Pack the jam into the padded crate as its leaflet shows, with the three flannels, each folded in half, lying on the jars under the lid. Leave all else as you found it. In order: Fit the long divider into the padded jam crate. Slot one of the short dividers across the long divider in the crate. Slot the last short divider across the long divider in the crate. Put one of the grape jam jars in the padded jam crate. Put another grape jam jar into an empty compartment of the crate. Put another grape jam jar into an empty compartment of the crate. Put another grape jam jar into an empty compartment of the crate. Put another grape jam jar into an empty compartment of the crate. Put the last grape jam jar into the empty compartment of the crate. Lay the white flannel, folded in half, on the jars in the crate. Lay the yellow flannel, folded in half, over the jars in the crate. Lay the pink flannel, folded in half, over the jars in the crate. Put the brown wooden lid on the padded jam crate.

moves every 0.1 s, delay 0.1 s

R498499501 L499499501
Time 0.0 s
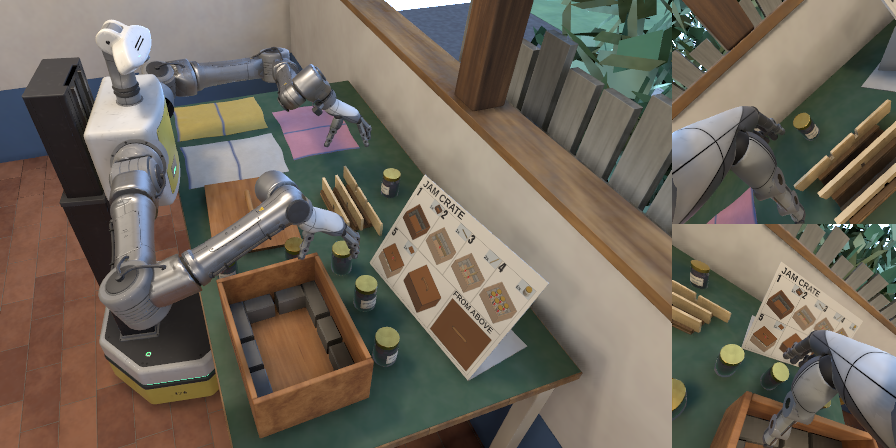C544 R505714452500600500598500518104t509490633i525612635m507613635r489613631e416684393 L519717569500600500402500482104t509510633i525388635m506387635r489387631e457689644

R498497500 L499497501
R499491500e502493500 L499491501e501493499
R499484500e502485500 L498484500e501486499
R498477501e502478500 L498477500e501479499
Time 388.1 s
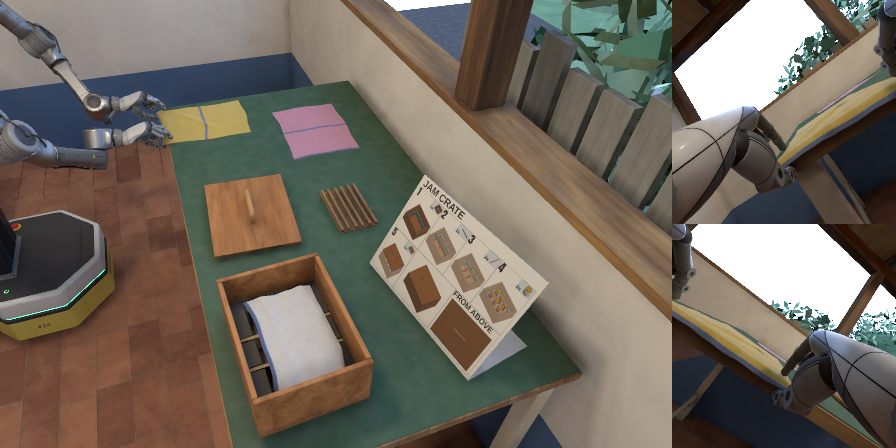C544 R352763635567570524566429523011t516535634i516578635m507547580r489543571e279705544 L334763685567570524434571475014t516467634i516420635m507453581r489457571e224703713

R498496500t501503500 L499496499t500498500
R498496500t501503500e504498500 L499496499t500498500
Rt501503500 L499497500i500499500
R499497499 L498497500t500498500
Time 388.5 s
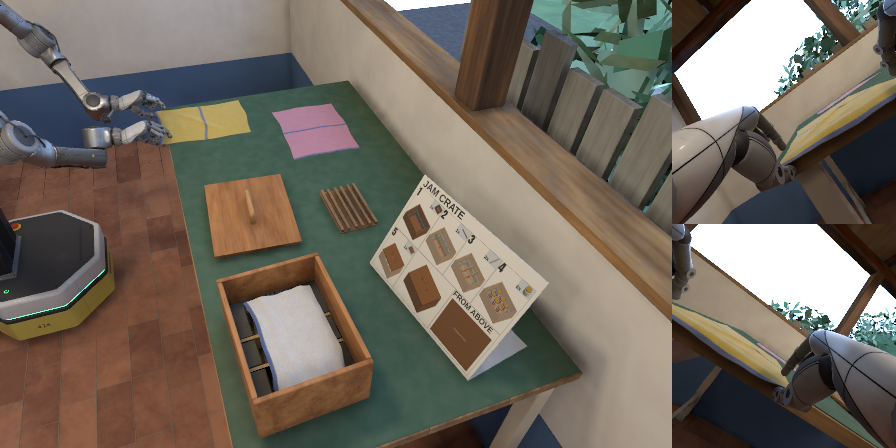C544 R352762635567570524566429523007t517539634i516578635m507547580r489543571e279704543 L334762685567570524434571476012t516464634i516419635m507453581r489457571e223703713

R499496499t501503500 L498497499
R498496499 L498496499t500498500
R498496500t501503500
L499498500t500498500
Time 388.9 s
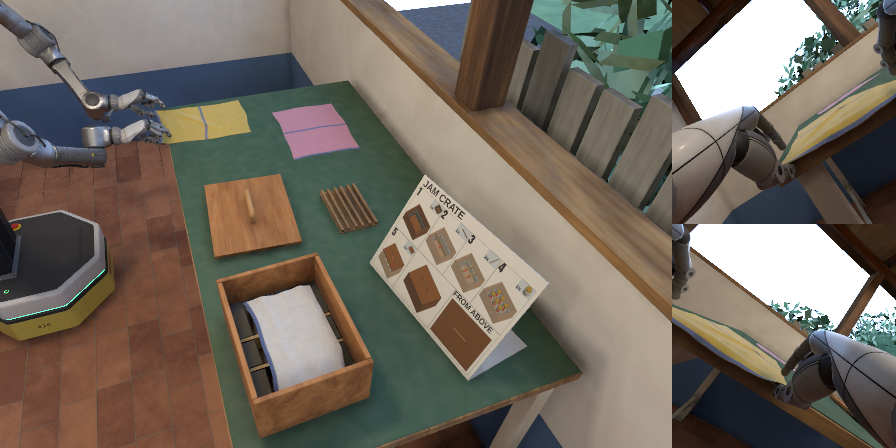C544 R352761635567570524566429523004t517542634i516578635m507547580r489543571e279704542 L334761685567570524434571475011t516462634i516418635m507453581r489457571e223702714

Rt500502500
Rt500502500 Lt500498500
Rt500502500
Rt500502500 Lt500498500
Rt500503500
Lt500498500
Rt501503500
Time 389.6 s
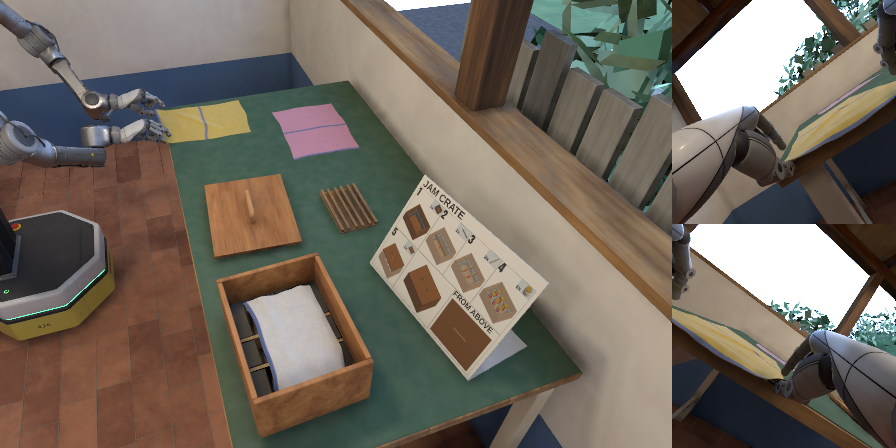C544 R352760635567570524566429523000t518547634i516578635m507547580r489543571e279704542 L334761685567570524434571475007t517459634i516418635m507453581r489457571e223702714

Rt501506498i501493499m500500499 Lt500498500
Rt500498500i500501500m499500500
Rt500500501i500498501 Lt500498500
Ri499498500
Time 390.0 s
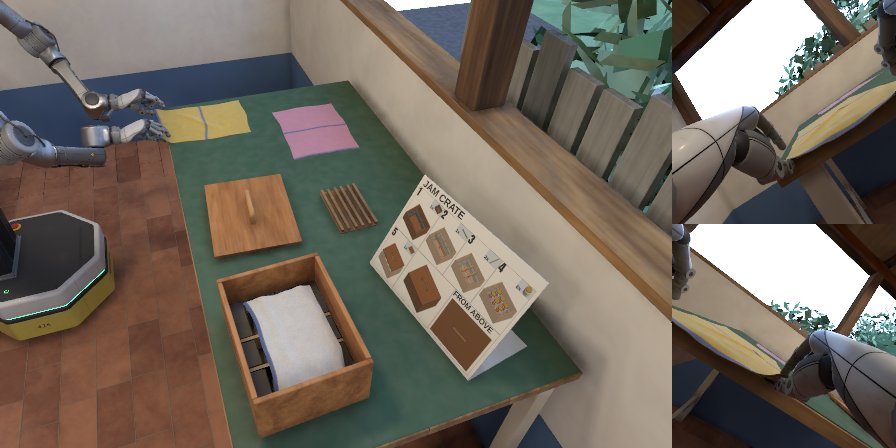C544 R352760635567570524566429523000t518550633i517576635m506547580r489543571e279704542 L334761685567570524434571475005t517457634i516418635m507453581r489457571e223702714

Lt500498500
Ri499494500m501500500
Ri500496500 Lt500498500
Ri500496500
